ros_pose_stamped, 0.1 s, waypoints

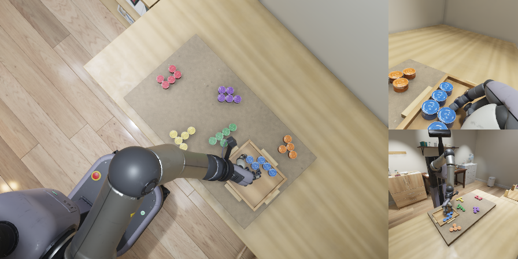R 505 -346 47, 60 -10 -80, -16 -99 0, 31, tips 12 8 105, 12 66 106, 5 37 53, -9 36 46. Base. Camera 381 -213 998, 11 8 -99, 61 -79 1
pose: {position: {x: 0.5048, y: -0.3461, z: 0.0469}, orientation: {x: 0.945, y: -0.078, z: 0.318, w: 0.027}}
gripper: {position: 0.0307}
thumb: {thumb_x: 0.0124, thumb_y: 0.0083, thumb_z: 0.1046}
index: {index_x: 0.0122, index_y: 0.0660, index_z: 0.1055}
middle: {middle_x: 0.0054, middle_y: 0.0372, middle_z: 0.0530}
ring: {ring_x: -0.0086, ring_y: 0.0364, ring_z: 0.0464}
base: {forward: 0.0000, left: 0.0000, turn_left: 0.000}

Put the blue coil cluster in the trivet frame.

pose: {position: {x: 0.5044, y: -0.3461, z: 0.0462}, orientation: {x: 0.945, y: -0.078, z: 0.318, w: 0.027}}
gripper: {position: 0.0386}
thumb: {thumb_x: 0.0122, thumb_y: 0.0031, thumb_z: 0.1046}
index: {index_x: 0.0124, index_y: 0.0716, index_z: 0.1055}
middle: {middle_x: 0.0054, middle_y: 0.0363, middle_z: 0.0542}
ring: {ring_x: -0.0086, ring_y: 0.0354, ring_z: 0.0473}
base: {forward: 0.0001, left: -0.0001, turn_left: 0.000}
